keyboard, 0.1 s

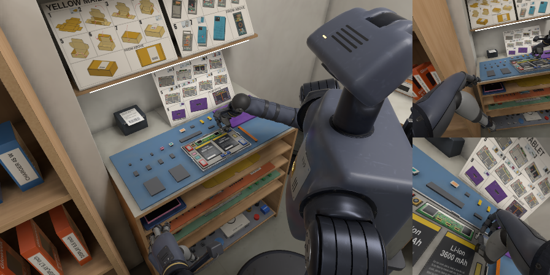R 45 785 955, 0 100 0, -53 0 85, 1, tips 18 35 107, 19 56 108, 6 45 63, -10 43 56, -22 42 51. L -93 672 354, 16 83 53, 71 27 -64, 96, tips 15 12 123, 21 -106 124, 4 -106 125, -13 -107 122, -28 -104 102. Camera 817, -2 66 75, 100 4 0

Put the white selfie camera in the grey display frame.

R> f4 x1
